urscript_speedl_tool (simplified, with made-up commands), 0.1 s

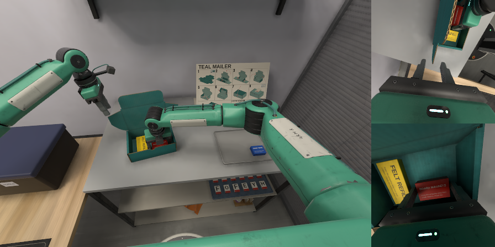R -126 605 433, -5 99 10, 96 2 28, 89. L -332 407 475, 15 99 -1, 29 -6 -95, 39. Base. Head -6 46. Camera 625, 0 72 69, 100 0 0

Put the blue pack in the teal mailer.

right: speedl(in_tool([0.002, -0.002, -0.038, 0.00, 0.00, 0.00]), a=5)
right: rq_move(37)
left: speedl(in_tool([0.000, 0.000, 0.000, 0.00, 0.00, 0.00]), a=5)
left: rq_move(164)
set_base([0.000, 0.000, 0.00])
set_head([0.00, 0.00])
